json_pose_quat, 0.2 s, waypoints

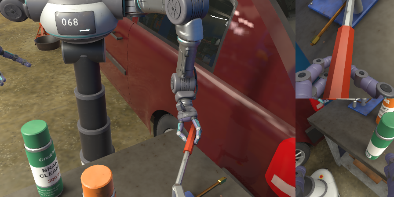R 279 -135 1141, 28 69 -66, 93 -36 3, 83, tips 0 -50 96, 8 49 97, -8 49 97. L 364 305 953, 79 0 -61, -35 -82 -45, 8, tips 0 8 95, 8 -17 99, -8 -7 96. Camera 922 135 1448, -84 8 -53, 10 100 0
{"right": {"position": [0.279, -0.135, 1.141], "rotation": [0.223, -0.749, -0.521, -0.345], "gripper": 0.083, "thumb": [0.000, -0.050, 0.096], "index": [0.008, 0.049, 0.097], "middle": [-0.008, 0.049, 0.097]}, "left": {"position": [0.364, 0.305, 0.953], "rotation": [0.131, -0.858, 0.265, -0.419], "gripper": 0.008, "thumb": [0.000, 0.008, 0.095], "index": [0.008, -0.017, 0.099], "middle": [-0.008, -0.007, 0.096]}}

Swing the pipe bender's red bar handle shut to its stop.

{"right": {"position": [0.278, -0.138, 1.141], "rotation": [0.223, -0.748, -0.520, -0.346]}, "left": {"position": [0.358, 0.266, 0.955], "rotation": [0.125, -0.876, 0.191, -0.424], "gripper": 0.000, "thumb": [0.000, -0.005, 0.088], "index": [0.008, 0.007, 0.089], "middle": [-0.008, 0.007, 0.090]}}
